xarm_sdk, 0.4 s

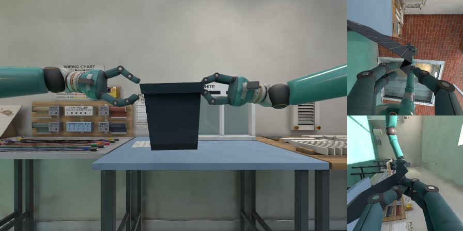R 585 -84 1066, 2 99 12, -1 -12 99, 0, tips 0 -3 143, 12 1 145, -12 1 145. L 577 117 1060, 1 -99 -11, -1 -11 99, 32, tips 0 25 146, 12 -24 146, -12 -24 147. Base. Head 0 0. Camera 185 0 981, 100 0 0, 0 -100 0
right.set_servo_cartesian([584.8, -83.6, 1066.4, 83.1, 0.5, 178.9])
right.set_gripper_position(0)
right.move_thumb(0.0, -3.4, 143.2)
right.move_index(11.5, 0.8, 144.7)
right.move_middle(-11.5, 0.7, 145.0)
left.set_servo_cartesian([577.0, 117.4, 1060.4, 96.3, -0.7, 0.3])
left.set_gripper_position(214)
left.move_thumb(0.0, 25.0, 145.5)
left.move_index(11.5, -23.8, 146.4)
left.move_middle(-11.5, -23.9, 146.6)
base.move(0.0, 0.0, 0.0)
head.move(-0.1, 0.1)

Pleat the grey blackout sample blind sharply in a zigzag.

right.set_servo_cartesian([584.8, -83.6, 1066.5, 83.1, 0.5, 178.9])
right.move_thumb(0.0, 23.9, 123.8)
right.move_index(11.5, -21.5, 130.6)
right.move_middle(-11.5, -22.3, 131.3)
left.set_servo_cartesian([601.9, 126.3, 1050.6, 90.0, 22.9, 0.1])
left.move_thumb(0.0, 25.0, 145.6)
left.move_index(11.5, -23.7, 146.5)
left.move_middle(-11.5, -23.7, 146.6)
base.move(0.1, 0.0, 0.0)
